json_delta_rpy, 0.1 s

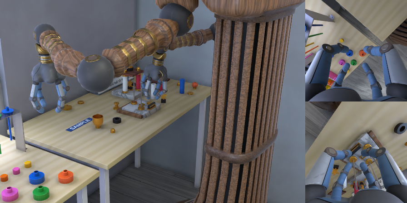R 491 -127 108, 17 3 -98, 97 16 18, 44, tips 0 -32 179, 34 0 179, 0 31 179, -34 0 179. L 446 560 268, 0 0 -100, 0 -100 0, 69, tips 0 45 179, 44 0 179, 0 -44 179, -44 0 179. Base. Camera -778 1442 874, 58 -72 -37, -77 -63 2

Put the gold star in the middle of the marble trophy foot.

{"right": {"position": {"x": 0.8, "y": -3.2, "z": 21.1}, "rotation": {"roll": 0.0, "pitch": 0.0, "yaw": -0.5}, "grip": 0.23}, "left": {"grip": 0.36}}
